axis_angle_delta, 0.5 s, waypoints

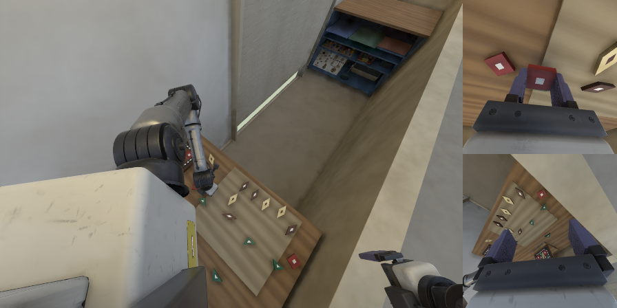R 480 -80 1244, 0 0 -100, 0 -100 0, 94. L 88 287 884, -1 0 -100, 70 -72 0, 43. Base. Camera 170 63 1668, 8 46 -88, 99 -16 0

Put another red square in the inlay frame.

left position: -14.0 13.3 0.0; rotation: 0.06 0.01 -1.00 5.1; gripper: 3.3
base: 0.0 0.0 0.0
